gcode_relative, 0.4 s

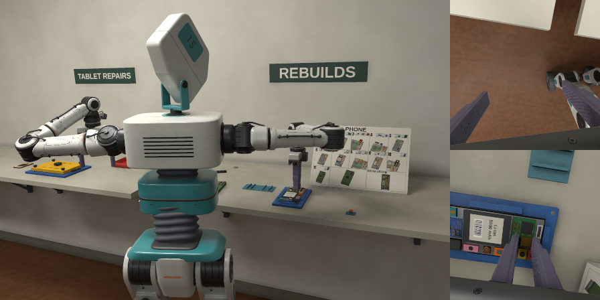R 381 -449 36, 0 0 -100, 96 -30 0, 23. L 269 410 179, 0 0 -100, 0 -100 0, 128. Base. Camera -1264 -326 616, 96 11 -24, 11 -99 -4

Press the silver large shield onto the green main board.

T1 G91 G1 X0.2 Y0.1 Z25.9
